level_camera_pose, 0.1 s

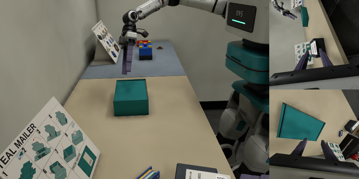R -57 378 1033, -11 84 -53, 28 -49 -83, 64. L 245 458 405, -76 33 56, 33 94 -9, 46. Base. Camera 1358, -2 42 91, 100 5 0
R486594508489584447528451417064 L561614351424533556533594491046 B500500500

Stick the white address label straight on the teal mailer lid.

hold
